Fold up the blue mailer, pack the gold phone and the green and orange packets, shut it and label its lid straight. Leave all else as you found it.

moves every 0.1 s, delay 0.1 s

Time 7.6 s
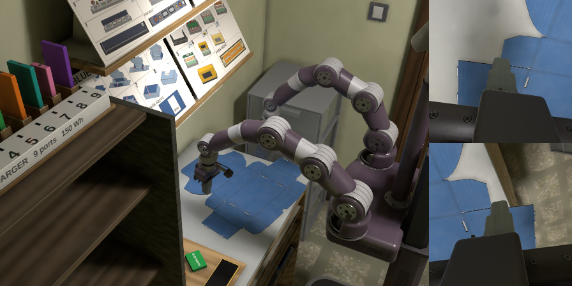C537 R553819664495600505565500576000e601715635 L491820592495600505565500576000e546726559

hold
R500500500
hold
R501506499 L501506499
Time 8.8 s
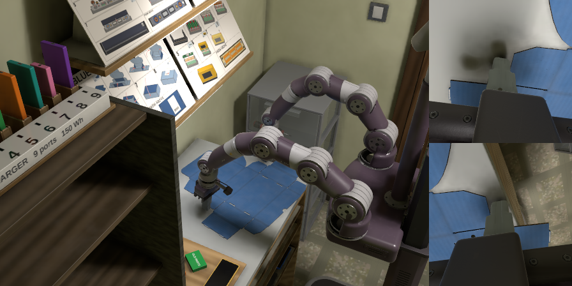C537 R552837662495600505565500576000e594725638 L491839589495600504566500575000e542736560

R501503499
R501503499499500500500
hold
hold
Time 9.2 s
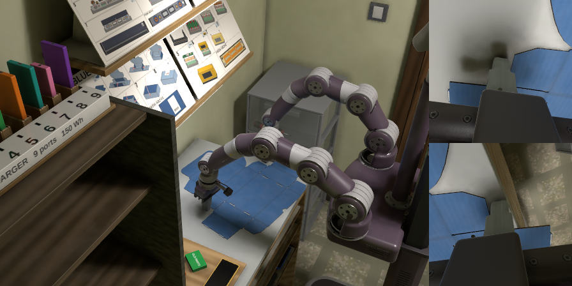C537 R552837662494600504565501576000e594726638 L491839589494600505566500575000e541737560

L501504500
R498502495 L504502503
R496500492 L507501505
R496499493 L507499505
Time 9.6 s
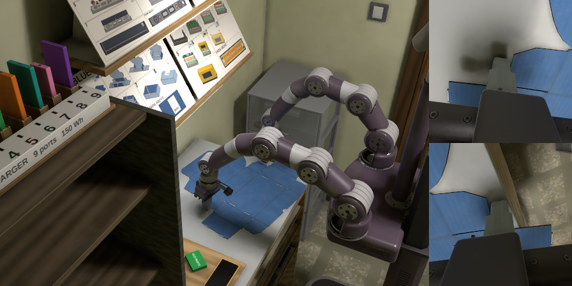C537 R552837661495600504565500576000e594726638 L491839589494600504566500575000e541737560

R496497497 L505498502
R487496501500496501500 L502496498500496500500
R476495505500492501500 L501495495501492499500
R471496506499491501500 L500496493501491499500
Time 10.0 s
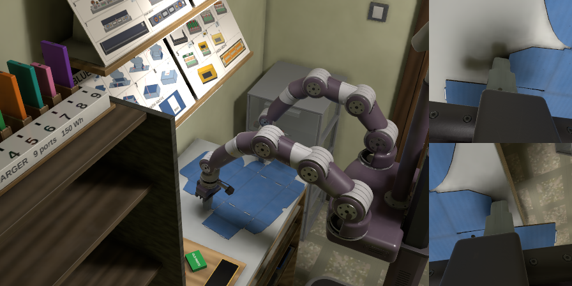C537 R548837661495600505562499578000e592727637 L491838589493600504563501578000e542736560

R470498505499490501500 L500499493501490499500
R469499505500490502500 L501500493501490499500
R471499504500491502500 L501500494501491498500
R482500501499494502500 L502501497
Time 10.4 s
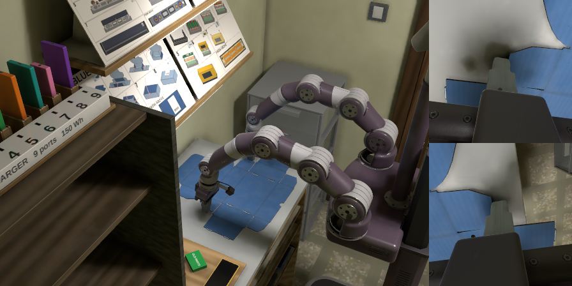C537 R536836665496600504550499586000e587734639 L490838585493600503551501586000e542734558

R493502499 L502502500500498499500
R500500501 L502502500
R502495501500497502540 L501502498
R499481490501484501540 L499502495
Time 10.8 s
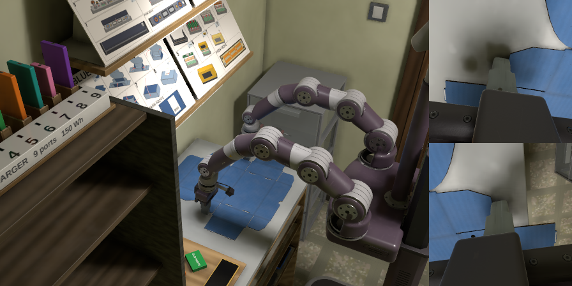C537 R533837666495600503547500588000e585737639 L490839584493600503548501588000e541735558

R494470475501469499540 L498502494
R491476467501459498529 L498502494
R490490465501456498500
R490498466500455497500
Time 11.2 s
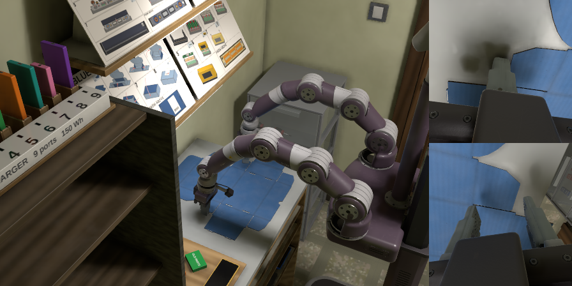C537 R530828655494600502500498600060e586730634 L490839583494600503548500588000e541736557

R490500465500455497500
R490501465500455497500
R491502466500456498500
R492511472500460498500
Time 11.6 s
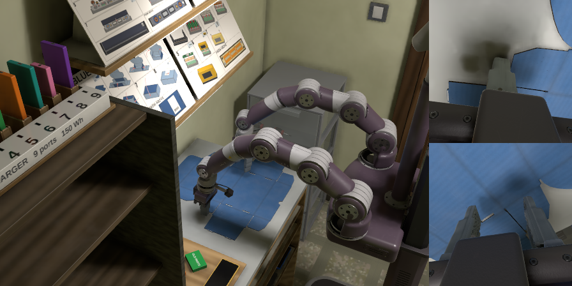C537 R526829641498600500437499577060e583731626 L489839583494600503548500588000e541736557

R495520481500468499500
R498519491500482500500
R500513497500494500500
R500509499
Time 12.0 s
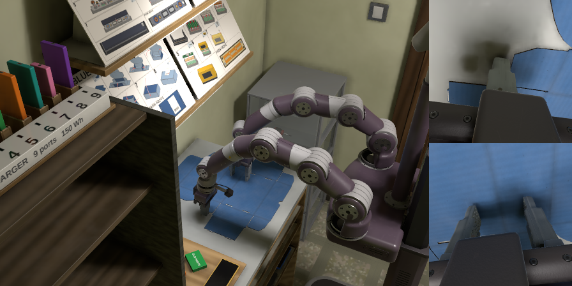C537 R524836634500600500412500547060e579737622 L489839583494600503548500588000e541736557

R500509500
R501507500
hold
hold
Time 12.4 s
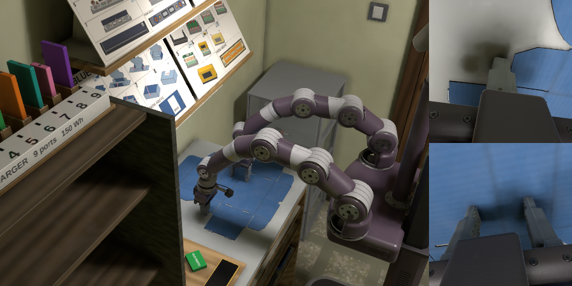C537 R524837634500600500412500547059e578739622 L489839582494600503548500588000e540736557

R501509500 L503501503
R501510500 L505501507
L504500507
hold
L502499504503501498500
